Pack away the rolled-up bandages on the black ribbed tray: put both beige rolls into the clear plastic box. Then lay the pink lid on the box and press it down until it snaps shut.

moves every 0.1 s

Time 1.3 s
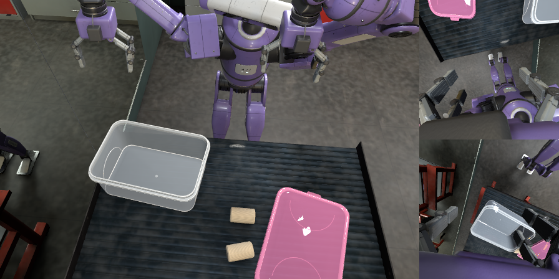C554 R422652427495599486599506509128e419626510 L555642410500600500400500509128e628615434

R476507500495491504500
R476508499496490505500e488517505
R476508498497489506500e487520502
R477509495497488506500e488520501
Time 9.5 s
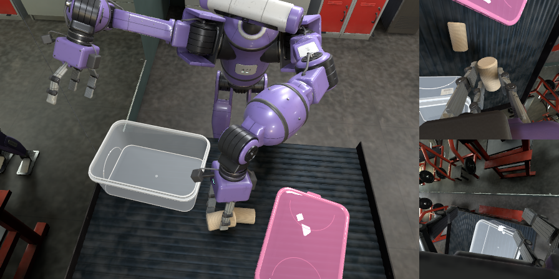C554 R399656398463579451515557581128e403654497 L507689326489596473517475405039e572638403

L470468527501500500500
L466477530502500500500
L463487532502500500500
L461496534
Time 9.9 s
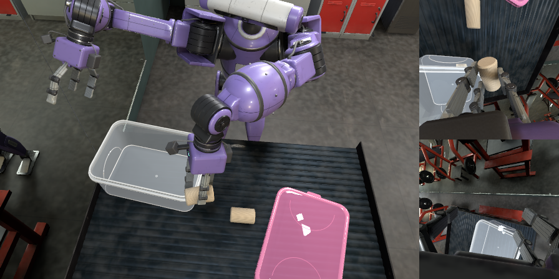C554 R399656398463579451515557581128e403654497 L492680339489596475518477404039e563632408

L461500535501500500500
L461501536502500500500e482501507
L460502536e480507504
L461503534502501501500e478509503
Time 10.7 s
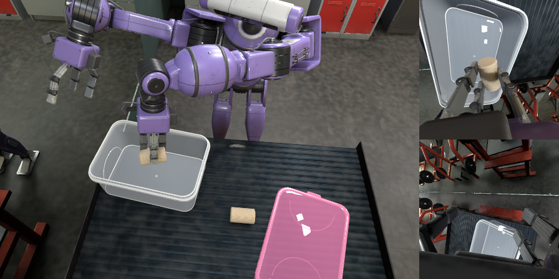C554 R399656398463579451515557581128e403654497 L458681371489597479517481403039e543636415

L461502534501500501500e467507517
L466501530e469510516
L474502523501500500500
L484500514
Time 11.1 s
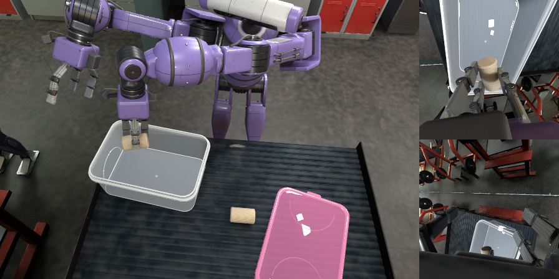C554 R399656398463579451515557581128e403654497 L444682383489597481517483403039e530639422

L494500506
hold
hold
hold
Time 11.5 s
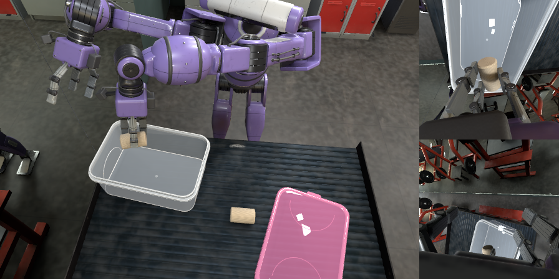C554 R399656398463579451515557581128e403654497 L444682383488597481517483403039e528639424

hold
L500500500
L500500500
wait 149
L500502500
L501512498
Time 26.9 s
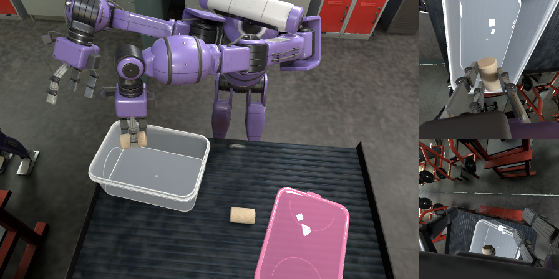C554 R399656398463579451515557581128e403654497 L443682383488597481517483403039e528640423

L503524494
L504536491
L505544490
L505548490
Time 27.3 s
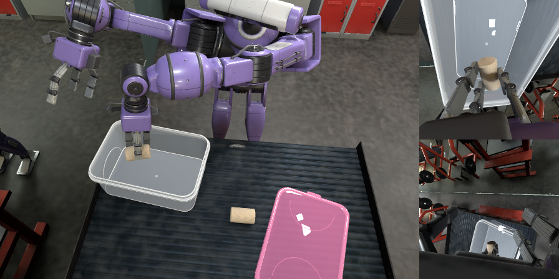C554 R399656398463579451515557581128e403654497 L445694381488597480517483403039e532645417

L506547490
L505540492
L504531494
L502522495
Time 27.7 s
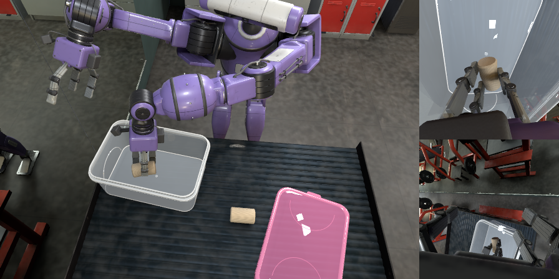C554 R399656398463579451515557581128e403654497 L447713377488597481517483403039e535654412

L502515497
L501507499
hold
hold
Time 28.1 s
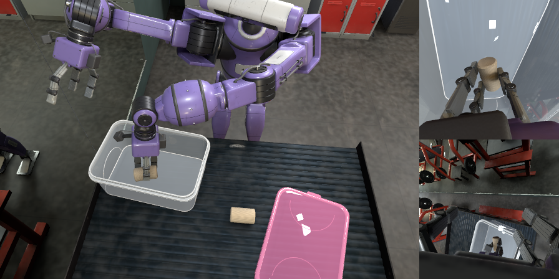C554 R399656398463579451515557581128e403654497 L448719375488597481517483403039e536656411

L500500500500500500523
hold
hold
hold
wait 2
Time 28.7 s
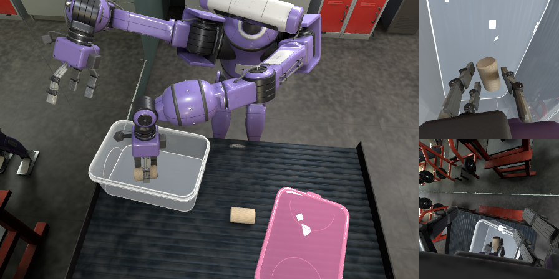C554 R399656398463579451515557581128e403654497 L448719375488597481517483403062e536656411

L500498500
L502488499
L504475498
L507461496
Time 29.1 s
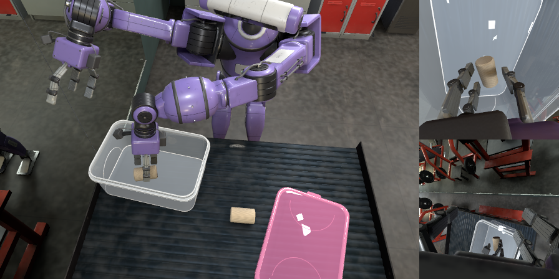C554 R399656398463579451515557581128e403654497 L448713375488597480517483403062e537653411

L508453496
L508449496
L510450495500501500500
L518457492501503500500
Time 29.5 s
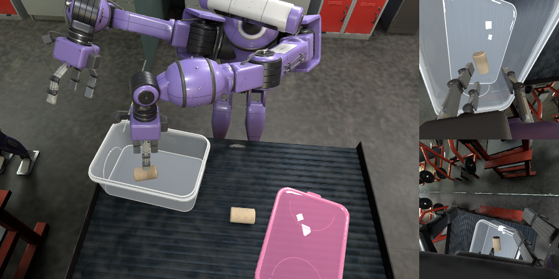C554 R399656398463579451515557581128e403654497 L452692373488597481517483403062e538643414

L527466487502504499500
L537480481502503498500
L544492478503503497500
L547499477503504497500
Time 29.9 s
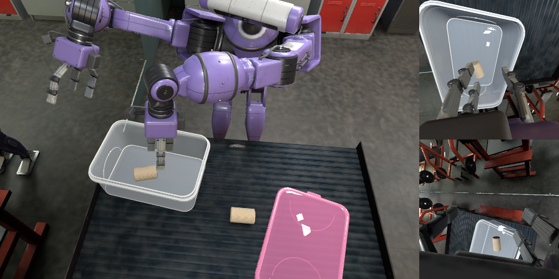C554 R399656398463579451515557581128e403654497 L468682366489598484511485402062e549639410

L547500478503504497500
L548500478503503497500
L547500478503503497500
L547502478503503497500
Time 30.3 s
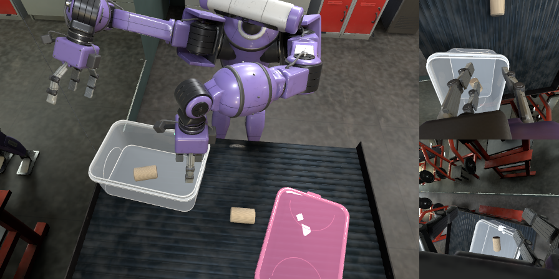C554 R399656398463579451515557581128e403654497 L488682356492599489505489401062e564640404

L546505478504504497500
L545512478504504497500
L542520480503503497500
L538529482503503497500e522512493
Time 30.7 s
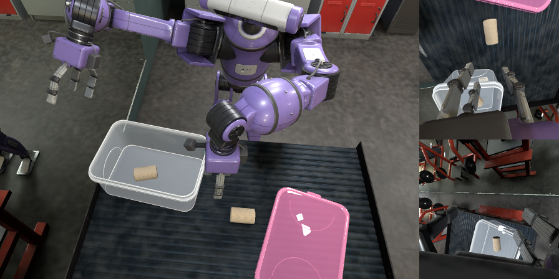C554 R399656398463579451515557581128e403654497 L508687346496600494499494400062e575644400

L534534484503504497500
L531537485503504498500
L528538487502503498500
L522531490502502498500
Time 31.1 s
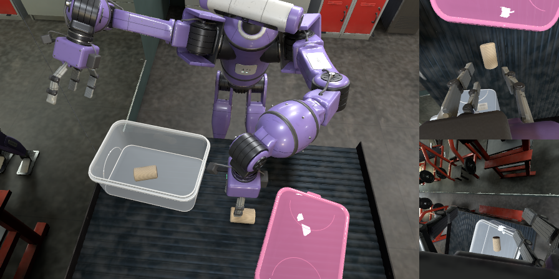C554 R399656398463579451515557581128e403654497 L522703339499600499493499400062e584651397

L516522492501502499500
L508511496
hold
L500499500
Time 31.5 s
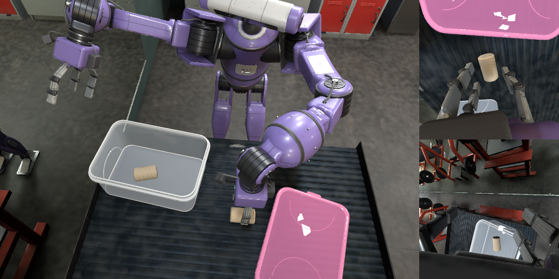C554 R399656398463579451515557581128e403654497 L526709337500600500491500400062e586654396

hold
L500502500500500500504
L500511500
L500521500
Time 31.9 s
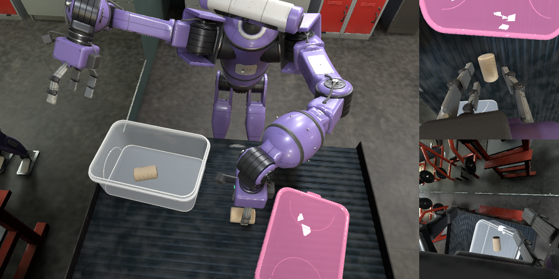C554 R399656398463579451515557581128e403654497 L526711337500600500491500400062e587655396

L500526500
L500526500
L500521500
L500514501
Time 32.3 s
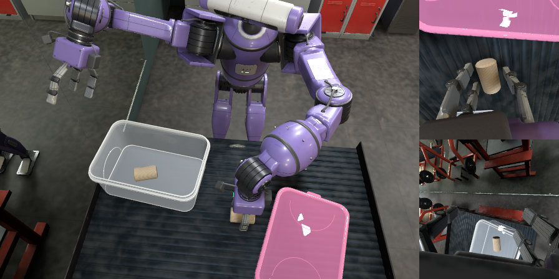C554 R399656398463579451515557581128e403654497 L526722337500600500491500400066e588660395

L500507501
hold
hold
L500499500500500500470
hold
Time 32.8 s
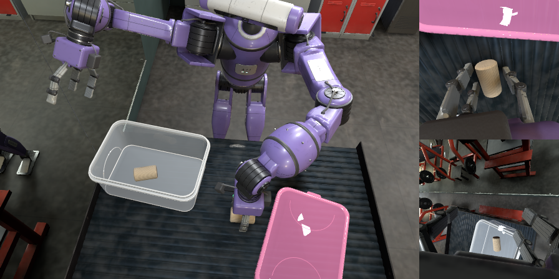C554 R399656398463579451515557581128e403654497 L526723338500600500491500400066e588661395

hold
hold
hold
hold
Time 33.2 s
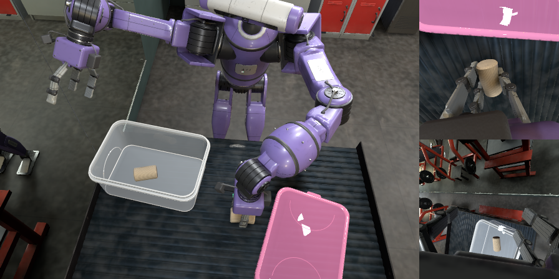C554 R399656398463579451515557581128e403654497 L526723338500600500491500400039e588661395

L500499499
L497492501
L494481504
L490469507
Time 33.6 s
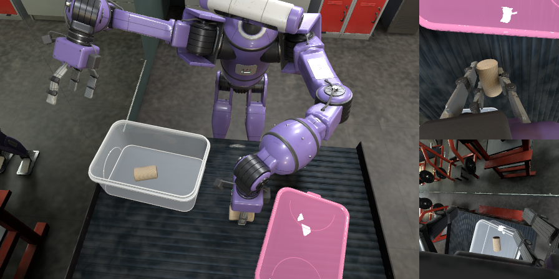C554 R399656398463579451515557581128e403654497 L525718339500600500491500400038e588659395

L487460508
L485455509
L485455509
L483456511
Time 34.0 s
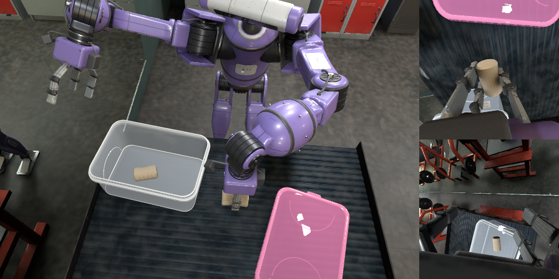C554 R399656398463579451515557581128e403654497 L518698343500600500491500400038e582650398

L480458513
L473466517
L467475521
L462486524
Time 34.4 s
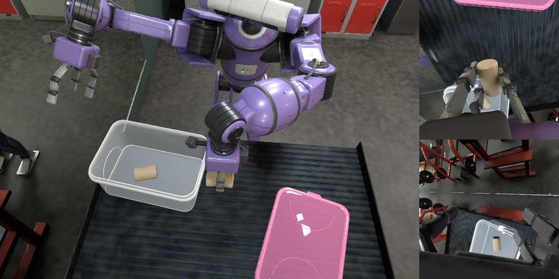C554 R399656398463579451515557581128e403654497 L506684351500600500491500400038e572643401

L459495525e473491509
L458501525e470495508
L459502526
L460503526
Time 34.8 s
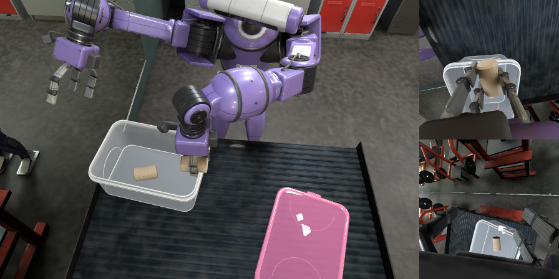C554 R399656398463579451515557581128e403654497 L488685362500600500491500400038e559641405

L462502524
L469502519
L478502514
L489501507
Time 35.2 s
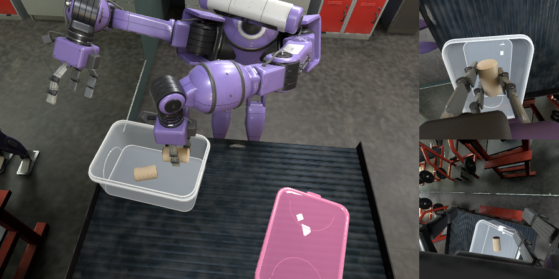C554 R399656398463579451515557581128e403654497 L476686370500600500491500400038e549642409

hold
hold
hold
L500512500
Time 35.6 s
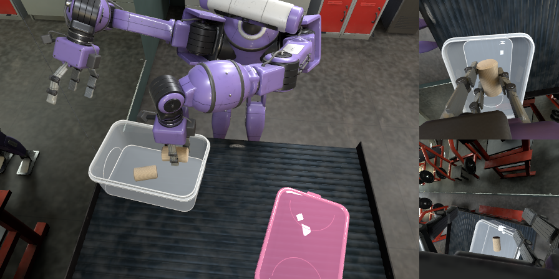C554 R399656398463579451515557581128e403654497 L476685370500600500491500400038e548642409

L500525500
L500538500
L500544499
L500548500
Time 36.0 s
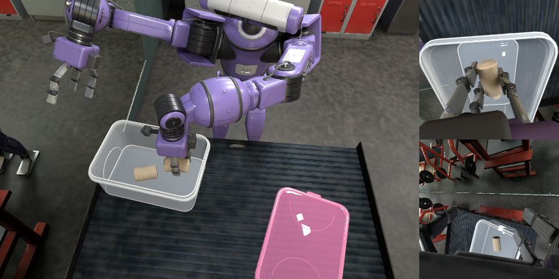C554 R399656398463579451515557581128e403654497 L475703370500600500491500400038e552648405

L500547500
L500541500
L500532500
L500522501
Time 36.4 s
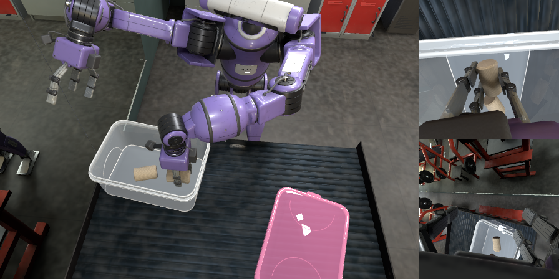C554 R399656398463579451515557581128e403654497 L475720370500600500491500400038e554657401

L500515501
L500507500
L500502500
hold
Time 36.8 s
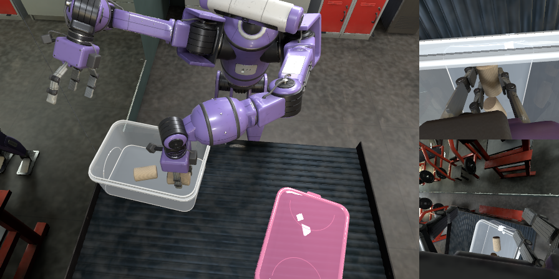C554 R399656398463579451515557581128e403654497 L475722370500600500491500400039e554659401

hold
R502501498500499500460 L500501500500500500519
R504501498500499500460
R505501497501499501460
R505501497501499501460
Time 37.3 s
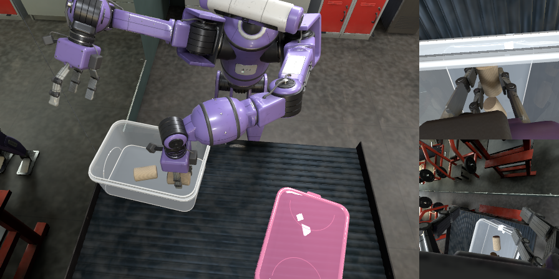C554 R400657397463579451513557581115e403653496 L475722370500600500491499400044e554659401

R505501497500499501460
R506501498500499500460 L500497499
R506500498500499500460 L503487499
R505500497500499501460 L505475497
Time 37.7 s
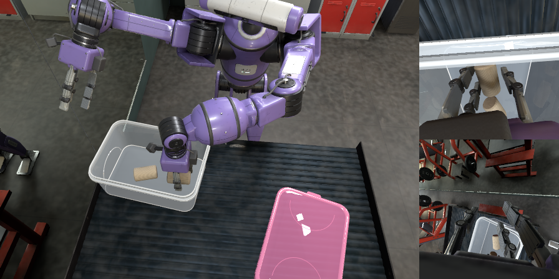C554 R403657396464579450512557581043e403653495 L476721370500600500491500400058e555658401

R505501497501498501471 L508462495
R508502496501498501500 L510454495
R523504489502495502500 L511449495500501500500
R538507481503491504500 L511450494499503500500e501474508
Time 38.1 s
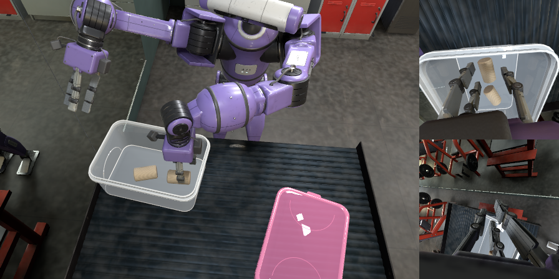C554 R408658393464579450507556583014e403652492 L480701368499600499491499400058e557649403

R545509476503490505500 L511450493498506500500e502474510
R546510476503490506500 L512451493496509500500e504476509
R546509477503489505500 L518460490494512501500e515479504
R546508477504489505500e511485469 L527471485493514501500
